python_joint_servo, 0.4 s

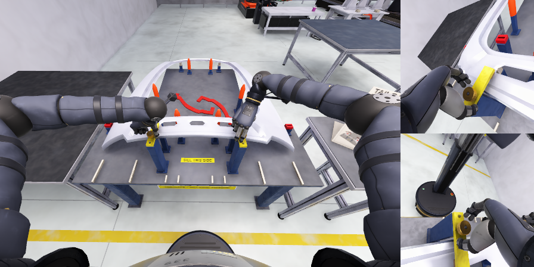R joints 88 31 -104 66 129 -92 -117, 528 -181 289, 0 2 -100, -84 54 1, 50, tips 15 14 124, 23 79 125, 6 79 125, -10 40 66, -22 39 59. L joints 91 38 -106 107 57 -99 129, 533 217 290, 0 -1 -100, -53 -85 0, 49, tips 15 -15 124, 24 -79 125, 6 -78 125, -10 -40 66, -22 -39 59. Torso joints 787. Base. Head 0 50. Camera 128 0 774, 64 0 -77, 0 -100 0
right.servo_j([1.544, 0.550, -1.807, 1.147, 2.258, -1.607, -2.045])
right.gripper.move(0.050)
right.move_thumb(0.015, 0.014, 0.124)
right.move_index(0.023, 0.079, 0.125)
right.move_middle(0.006, 0.079, 0.125)
right.move_ring(-0.010, 0.040, 0.066)
right.move_little(-0.022, 0.039, 0.059)
left.servo_j([1.583, 0.658, -1.842, 1.871, 1.000, -1.723, 2.260])
left.gripper.move(0.049)
left.move_thumb(0.015, -0.015, 0.124)
left.move_index(0.024, -0.079, 0.125)
left.move_middle(0.006, -0.078, 0.125)
left.move_ring(-0.010, -0.040, 0.066)
left.move_little(-0.022, -0.039, 0.059)
torso.move(0.787)
base.move(0.000, 0.000, 0.000)
head.move(0.001, 0.874)

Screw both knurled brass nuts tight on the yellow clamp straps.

right.servo_j([1.593, 0.354, -1.902, 1.109, 2.003, -1.879, -2.714])
right.gripper.move(0.039)
right.move_thumb(0.015, 0.019, 0.124)
right.move_index(0.023, 0.074, 0.125)
right.move_middle(0.006, 0.074, 0.125)
right.move_ring(-0.010, 0.040, 0.067)
right.move_little(-0.021, 0.039, 0.059)
left.servo_j([1.691, 0.424, -2.011, 1.479, 1.570, -1.823, 2.893])
left.gripper.move(0.038)
left.move_thumb(0.015, -0.020, 0.124)
left.move_index(0.024, -0.075, 0.125)
left.move_middle(0.006, -0.074, 0.125)
left.move_ring(-0.010, -0.040, 0.067)
left.move_little(-0.021, -0.039, 0.059)
